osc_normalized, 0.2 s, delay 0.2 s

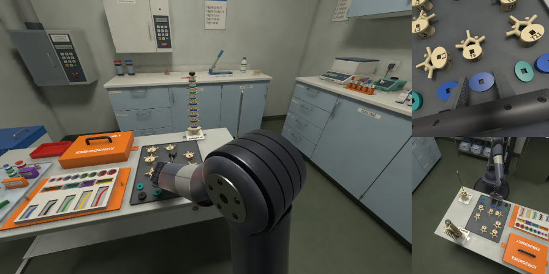R 529 176 22, 64 -2 -77, -2 -100 1, 44. Base. Head -12 32. Camera 28 135 540, 83 -18 -53, -21 -98 0

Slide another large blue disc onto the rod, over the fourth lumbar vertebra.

[0.007, -0.029, 0.234, 0.000, 0.000, 0.000, 0.38, 0.000, 0.000, 0.000, 0.000, 0.000]
